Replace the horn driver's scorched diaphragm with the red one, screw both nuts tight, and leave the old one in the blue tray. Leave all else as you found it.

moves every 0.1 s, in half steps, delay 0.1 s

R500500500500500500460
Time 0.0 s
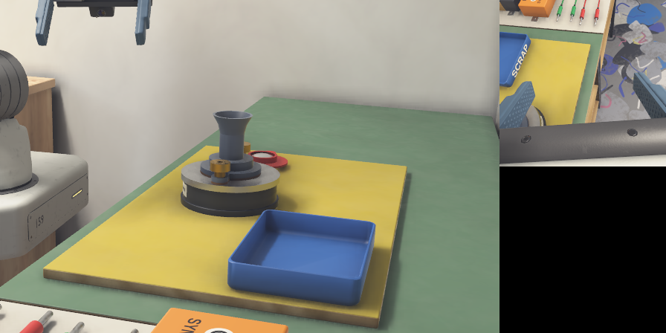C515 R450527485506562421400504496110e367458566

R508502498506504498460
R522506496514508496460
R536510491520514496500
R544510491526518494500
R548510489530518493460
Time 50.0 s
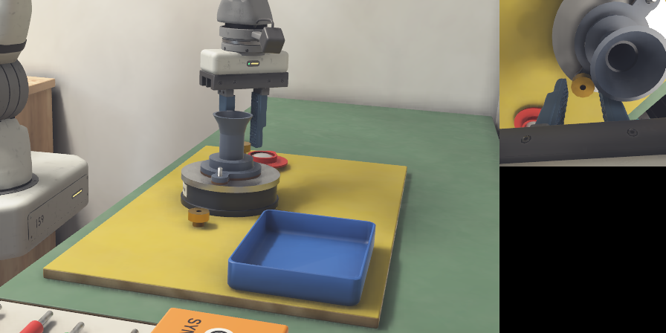C515 R497563502500600500410500456033e423462539

R500500500500596500500
R500500500500608500500
R500500500500612500500
R500500500500612498500
R500500500500606498500
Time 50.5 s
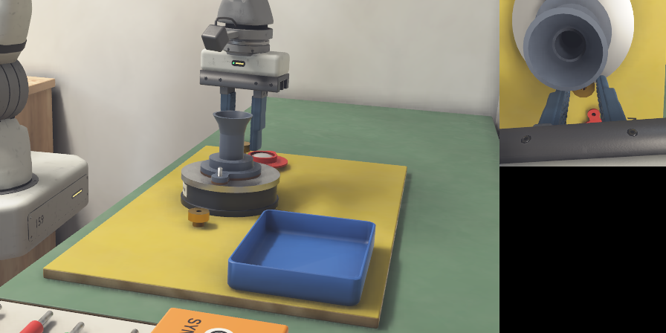C515 R498563502500600500410500545029e424462539

R500498500500584500500
R500498500500554500471
R500500500500510500500
R500500500500470500500
R500500498500430500500
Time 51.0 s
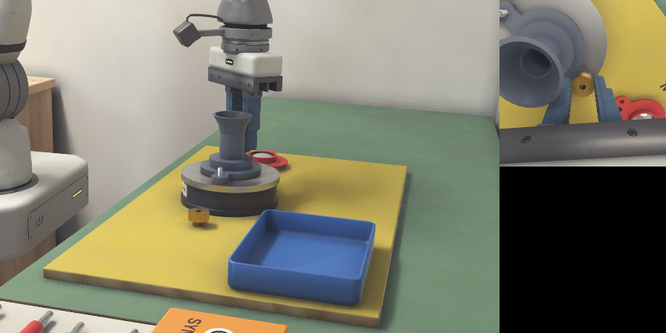C515 R497563502500600499440501580024e423462539

R500500498500404500500
R500500498500390502500
R500500498500386502500
R500500498500386500500
R500500498498392500500
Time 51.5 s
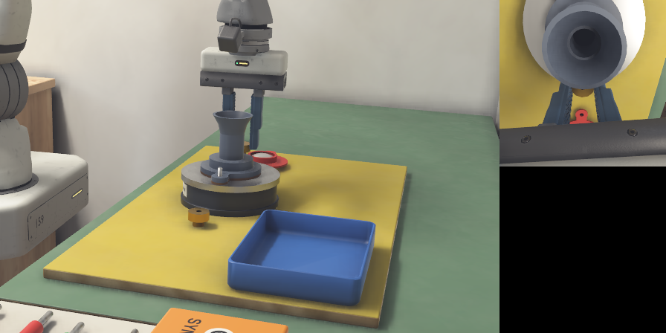C515 R497563502500600500400500502023e423462539

R500500498498416500500
R500500498498446500510
R500500498500488500506
R500500498500528500500
R500500500500570500500
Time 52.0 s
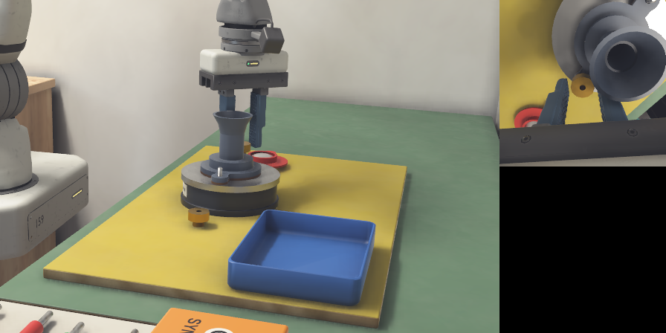C515 R497563502500600500410500456032e423462539

R500500502500598500500
R500500500500608500500
R500500500500610500500
R500500500500612500500
R500500500500608500500
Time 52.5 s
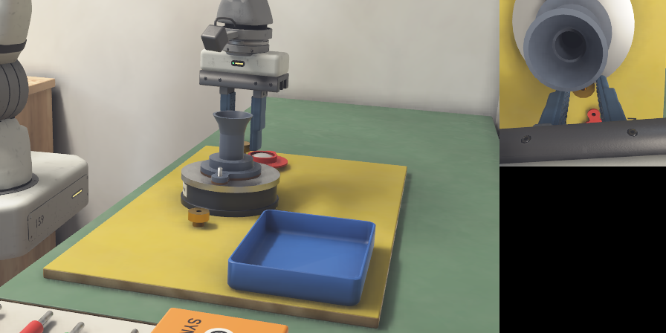C515 R497563502500600500410500544029e423462539

R500500500500584500500
R500498500500554500471
R500498500500510500500
R500500500500470500500
R500500500500430500500
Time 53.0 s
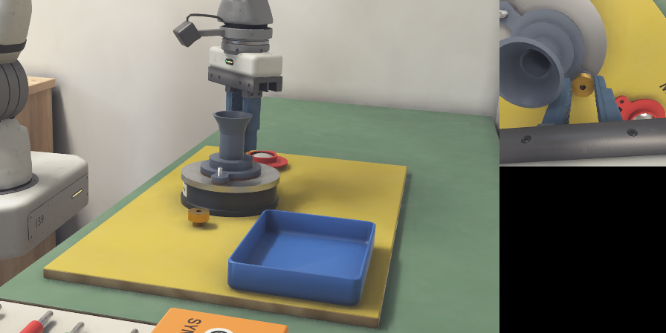C515 R497563502500600500440500580024e423462539

R500500500500402500500
R500500500500390500500
R500500500500388500500
R500500500500388500500
R500500500498394500500
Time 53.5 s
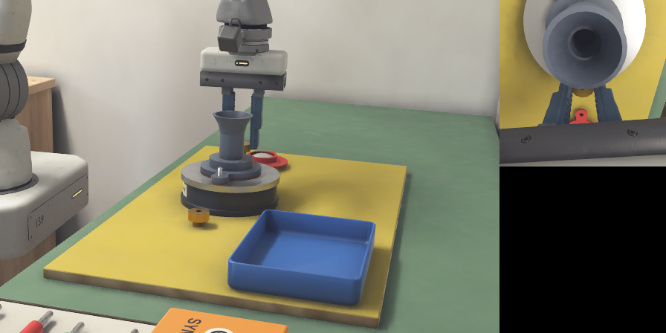C515 R497563502500600500400500502024e423462539

R500500500498416500500
R500500500500446502510
R500500498500490502506
R500500498500530500500
R500500500500570500500
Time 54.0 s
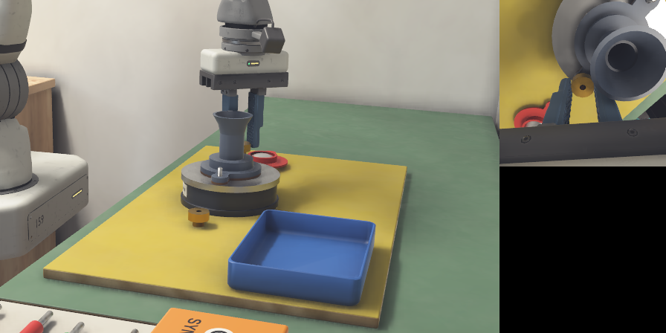C515 R497563502500600500410500456028e423462539

R500500500500598500500
R500500500500610500500
R500500500500610500500
R500500500500610500500
R500500500500606498500
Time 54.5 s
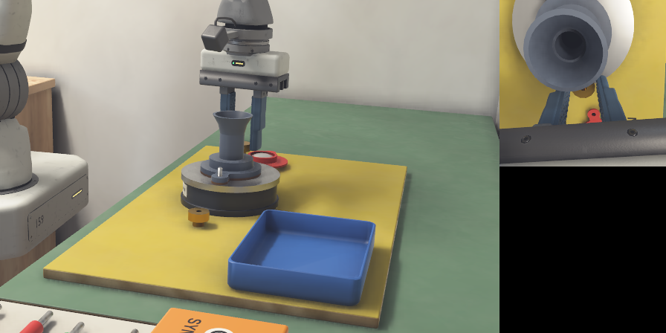C515 R498563502500600500410500544029e424462539

R500500500500584498500
R500498500500558500500
R500500500500530500500
R500500500
hold
